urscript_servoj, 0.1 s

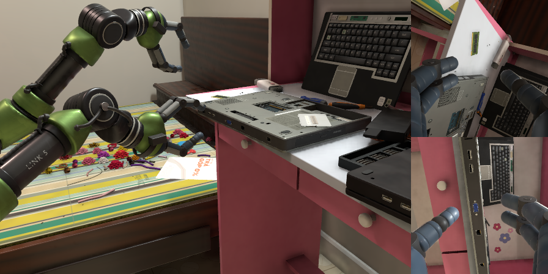R joints -35 28 82 -19 -62 23, 745 143 23, 97 23 1, -1 0 100, 49, tips 0 -33 145, 12 33 147, -12 33 147. L joints 4 32 101 -31 -46 -157, 786 347 142, 70 33 -63, 57 27 77, 50, tips 0 34 146, 12 -33 146, -12 -33 147. Torso joints 338. Camera 473 -572 258, 36 87 -33, 92 -39 -5
servoj([-0.6107, 0.4841, 1.4284, -0.3293, -1.0900, 0.4029]) # right
rq_move(155) # right
set_thumb([0.000, -0.033, 0.145]) # right
set_index([0.012, 0.033, 0.147]) # right
set_middle([-0.012, 0.033, 0.147]) # right
servoj([0.0632, 0.5501, 1.7544, -0.5472, -0.7962, -2.7415]) # left
rq_move(154) # left
set_thumb([0.000, 0.034, 0.146]) # left
set_index([0.012, -0.033, 0.146]) # left
set_middle([-0.012, -0.033, 0.147]) # left
set_torso([0.338])

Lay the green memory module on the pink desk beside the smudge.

servoj([-0.6402, 0.3987, 1.5939, -0.3435, -1.1725, 0.4055]) # right
set_index([0.012, 0.032, 0.146]) # right
servoj([0.0595, 0.5261, 1.7895, -0.5586, -0.7866, -2.7410]) # left
set_index([0.012, -0.033, 0.147]) # left
